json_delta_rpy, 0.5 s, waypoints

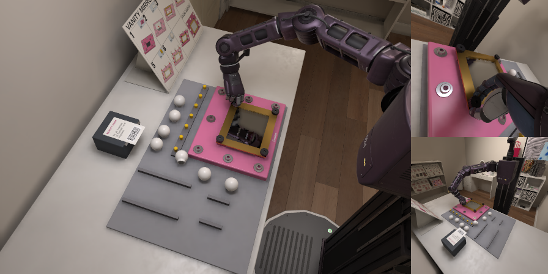R 490 -269 65, 6 -8 -99, -65 76 -10, 19, tips 12 22 105, 20 55 106, 6 54 105, -8 34 50, -18 33 45. Base. Camera 374 517 943, 15 -55 -82, -95 -32 4

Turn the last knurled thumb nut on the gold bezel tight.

{"arm": {"position": {"x": 0.1, "y": -1.2, "z": -0.2}, "rotation": {"roll": -0.3, "pitch": -0.2, "yaw": -57.6}, "grip": 0.05, "thumb": {"thumb_x": 2.7, "thumb_y": 13.3, "thumb_z": -3.4}, "index": {"index_x": -1.5, "index_y": -7.7, "index_z": -2.0}, "middle": {"middle_x": -1.0, "middle_y": -5.1, "middle_z": -2.1}, "ring": {"ring_x": 0.1, "ring_y": 1.4, "ring_z": -2.7}, "little": {"little_x": -0.2, "little_y": 1.7, "little_z": -2.3}}}
